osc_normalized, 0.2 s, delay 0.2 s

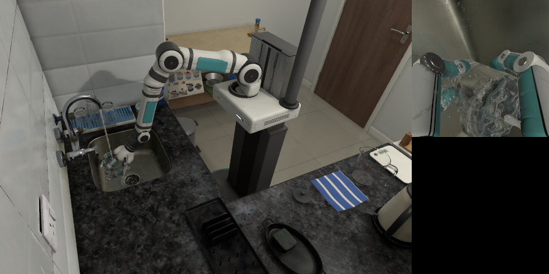R 713 -134 754, 68 -5 -73, 16 -96 22, 58, tips 0 -36 145, 35 -15 145, 20 33 145, -22 30 145, -41 -13 145. Base. Camera 797 886 1804, -39 -64 -66, -87 49 5

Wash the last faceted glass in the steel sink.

[0.000, 0.000, 0.000, 0.000, 0.000, 0.000, 0.45, 0.000, 0.000, 0.000, 0.000, 0.000, 0.000, 0.000, 0.000, 0.000, 0.000, 0.000, 0.000, 0.000, 0.000, 0.000, 0.000, 0.000, 0.000]
